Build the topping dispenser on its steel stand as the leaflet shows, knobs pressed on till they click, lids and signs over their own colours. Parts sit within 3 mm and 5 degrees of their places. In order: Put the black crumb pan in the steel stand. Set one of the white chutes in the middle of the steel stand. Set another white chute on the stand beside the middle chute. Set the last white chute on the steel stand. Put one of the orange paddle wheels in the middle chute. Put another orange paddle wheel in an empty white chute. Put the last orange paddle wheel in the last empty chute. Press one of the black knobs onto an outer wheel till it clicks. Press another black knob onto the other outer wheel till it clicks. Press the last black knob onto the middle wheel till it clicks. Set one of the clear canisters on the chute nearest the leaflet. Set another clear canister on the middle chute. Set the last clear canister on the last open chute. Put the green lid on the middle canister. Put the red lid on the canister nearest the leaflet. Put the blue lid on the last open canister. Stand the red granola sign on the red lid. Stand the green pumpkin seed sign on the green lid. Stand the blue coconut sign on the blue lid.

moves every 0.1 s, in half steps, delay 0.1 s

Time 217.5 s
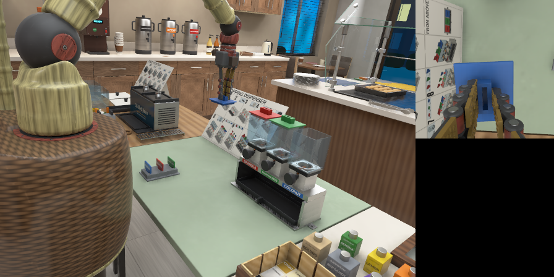C521 R523571562500600500423500437017e464454489

R559434389496504501500
R563440387
R563448384496504501500
R565454383
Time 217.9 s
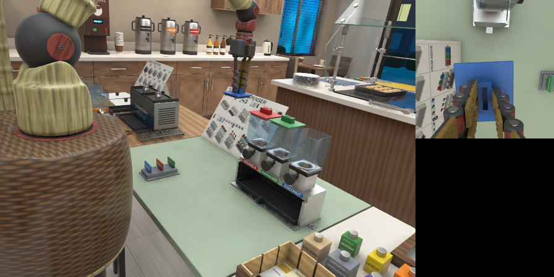C521 R533559543499600498421499438017e466444475

R565460380497504499500
R567464379
R567470379496504501500
R567474379
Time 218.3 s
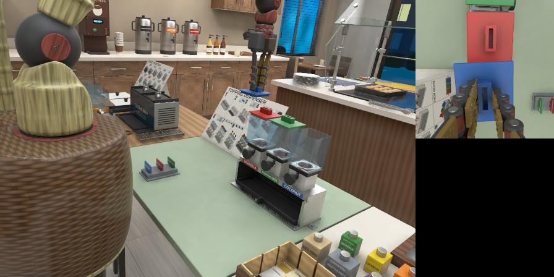C521 R548551516499600498420498440017e469438462

R567478379497504499500
R567482379497504499500
R566484377
R566488377497502499500
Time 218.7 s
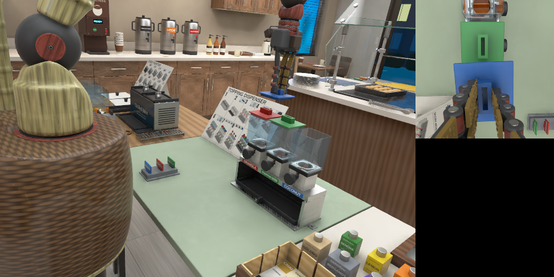C521 R560547494499600496418497442017e474436452

R565494380497504499500
R565504383
R559524392496504498500
R552542406
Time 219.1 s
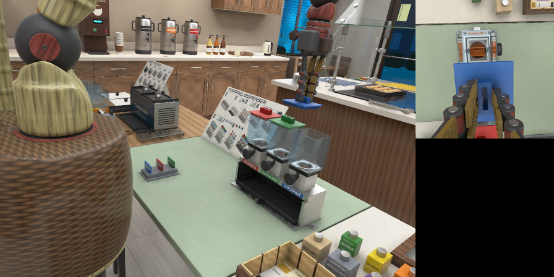C521 R576547467498600495417495444017e481439442

R530554438
R514550471497500499500
R500536493
R496518501
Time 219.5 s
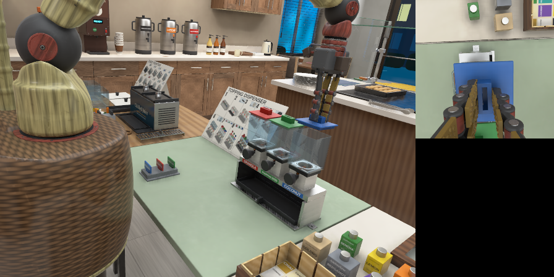C521 R582558455498600494416495445017e488444438

R496506501
hold
hold
hold
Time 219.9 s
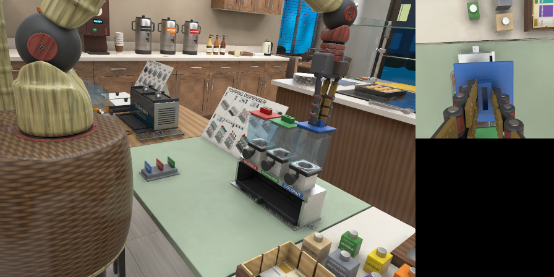C521 R582560455498600493416495445017e489445438

hold
hold
R494496502
R493496505
R493496505
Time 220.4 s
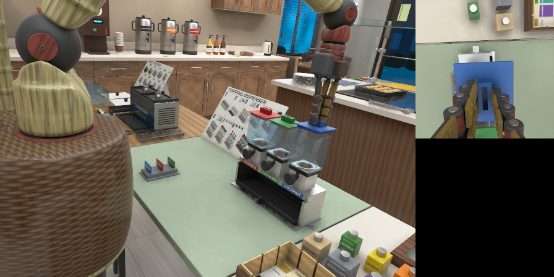C521 R582560455498600493416495445017e489445438

hold
hold
hold
R496498501
R498500504
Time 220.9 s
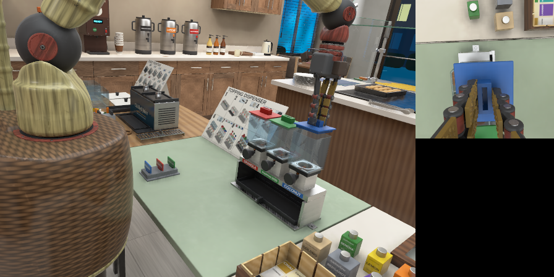C521 R582560456498600493416495445017e489445438

R498504508
R500504510
R500504510502498499500
R500502507
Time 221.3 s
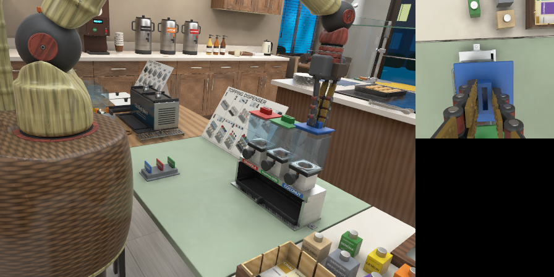C521 R582562458498600493416495445017e490446439

R499502506
R498504508
R500504510
R500504510
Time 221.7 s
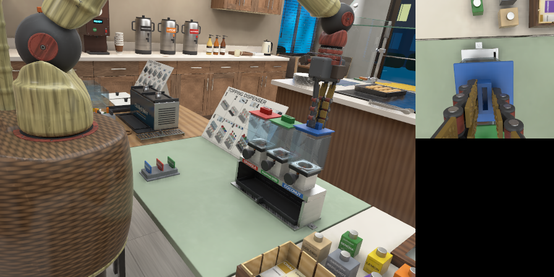C521 R582563459498600494417495445017e491447439

R498504508
R497504507
R497502502502500499500
R496500498503500498500
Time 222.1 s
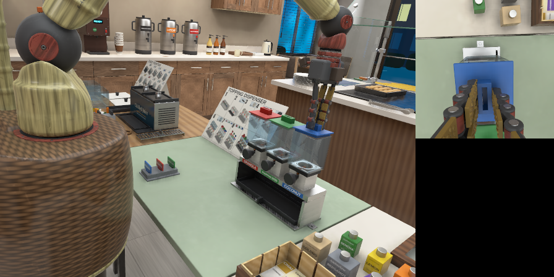C521 R583565461498600494417495445017e491449440

R495502496506500498500
R495502496506500498500
R497504495506500498500
R497502495506500498500
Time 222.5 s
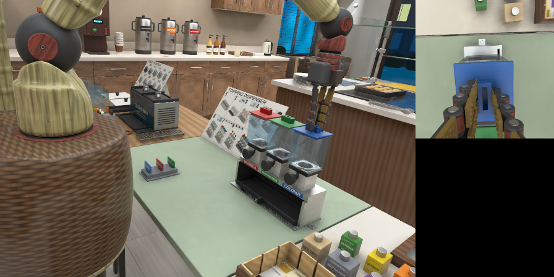C521 R583566460499600497417498445017e491448439

hold
hold
R497498502
hold
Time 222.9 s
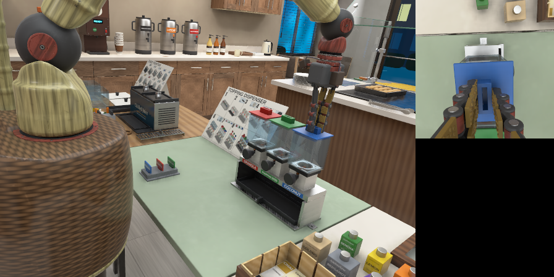C521 R583567459500600500417500445017e491448438

R496498501500500500510
R497498499502500499507
hold
hold
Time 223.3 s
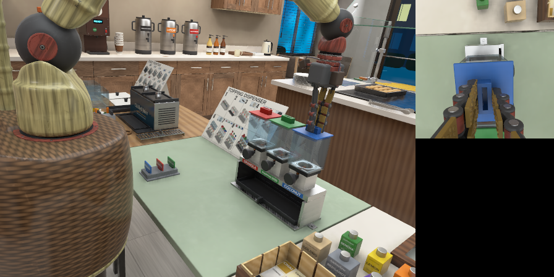C521 R583567460500600500417500444019e491448438

hold
hold
R496482501
R493454500
R480432506
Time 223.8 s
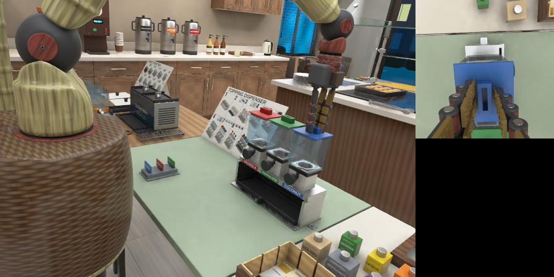C521 R583566460500600500417500444024e491448438

R450432520
R420458536
R396496547
R385528555
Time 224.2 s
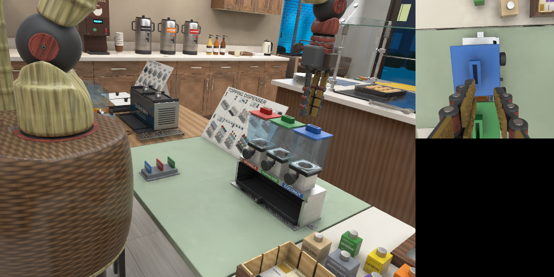C521 R574555463501600500417501444024e481439438

R382546554
R385550552
R384550550
R384550550
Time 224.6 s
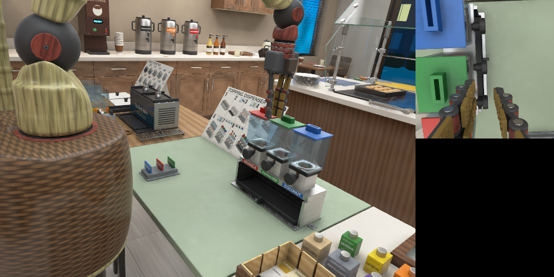C521 R551563475501600500417501444024e470433443

R384550550
R385550552
R385550552
R385552552
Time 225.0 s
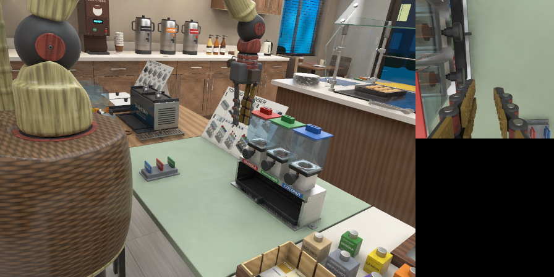C521 R528574486501600500417500444024e461432448

R385550552501502502500
R387550551
R387550551
R386552549
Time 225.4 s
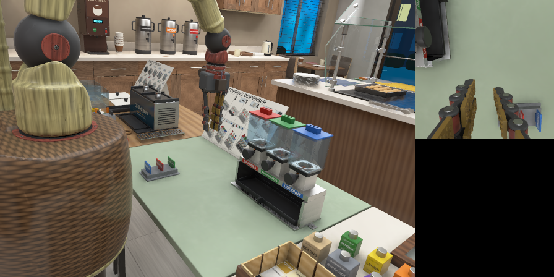C521 R505585497501600499416500445024e454433455

R386552549
R389554550
R393560549
R402568545
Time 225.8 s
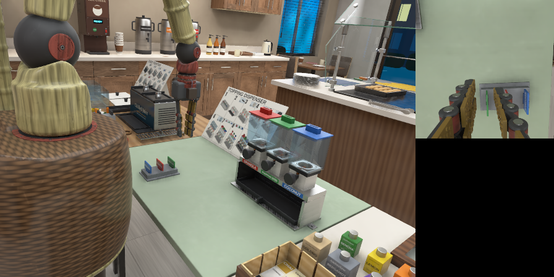C521 R482596508501600499416500445024e448437466

R417580538
R437582529
R464572515
R485550506
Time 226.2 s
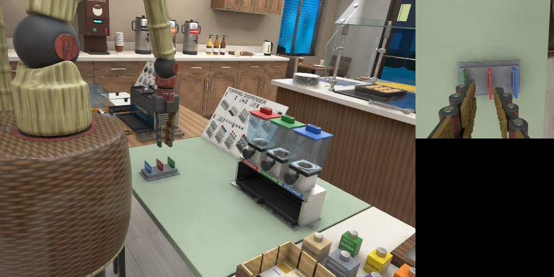C521 R464612516500600499416500445024e444447479

R497528499
R501512497
hold
hold
